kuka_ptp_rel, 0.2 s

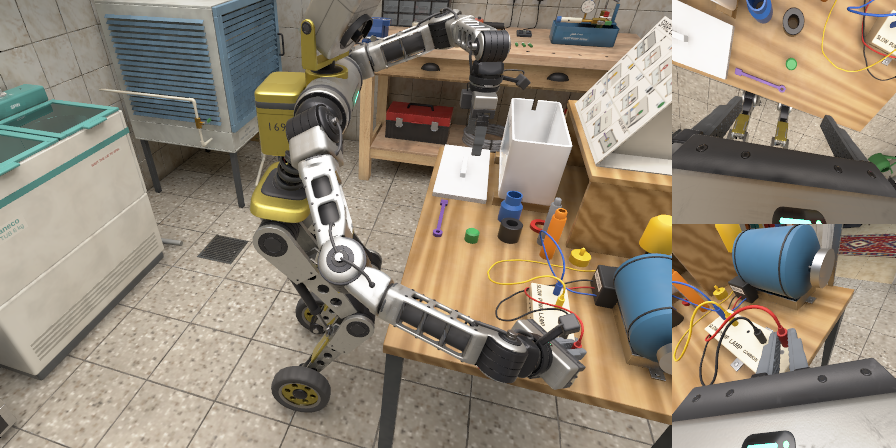R joints 30 56 -17 52 -59 58 -81, 565 -484 88, 75 51 -42, 56 -83 0, 12. L joints 112 4 -91 83 -68 94 -101, 400 -52 286, 0 0 -100, 0 -100 0, 110. Torso joints 343. Base. Camera 233 -1038 727, -14 80 -59, 99 16 -1

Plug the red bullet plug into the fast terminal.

R: PTP_REL {A1 -3.67, A2 0.64, A3 0.90, A4 4.07, A5 0.78, A6 -2.47, A7 0.91}
R: GRIP(0.3)
